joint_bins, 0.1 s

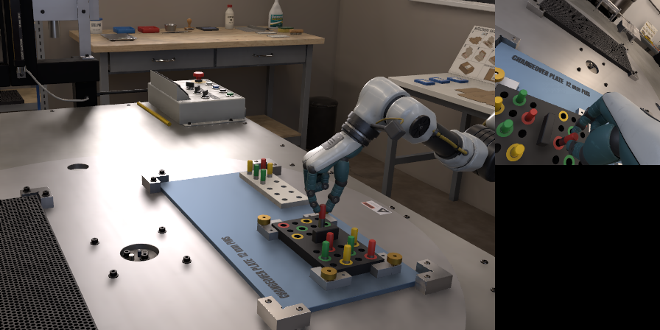R joints 37 13 81 -5 -85 25, 597 -375 84, 0 0 -100, 86 -51 0, 0, tips 15 37 124, 16 58 125, 7 45 64, -10 42 56, -22 42 51. Torso joints 406. Base. Camera 1425 316 533, -64 -70 -33, -75 67 4

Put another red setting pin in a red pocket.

128 128 128 128 128 128 1 128 128 128 128 128 128 128 128 128 128 128 128 128 128 128 128 128 128 128
